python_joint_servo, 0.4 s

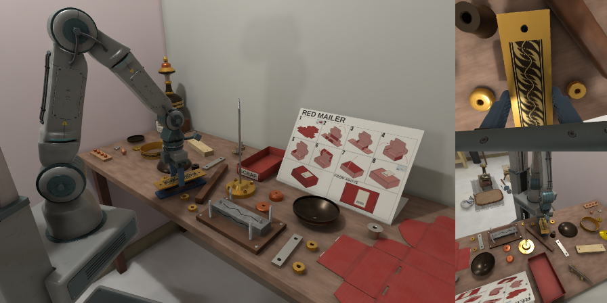R joints 48 10 11 135 -4 35 5, 326 -201 43, -1 0 -100, -62 -79 0, 55. Torso joints 376. Base. Camera -451 -653 528, 87 29 -40, 31 -95 -3
arm.servo_j([0.831, 0.183, 0.200, 2.360, -0.068, 0.612, 0.089])
arm.gripper.move(0.055)
torso.move(0.376)
base.move(0.000, 0.000, 0.000)

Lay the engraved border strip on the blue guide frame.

arm.servo_j([0.864, 0.261, 0.235, 2.382, -0.123, 0.517, 0.141])
arm.gripper.move(0.045)
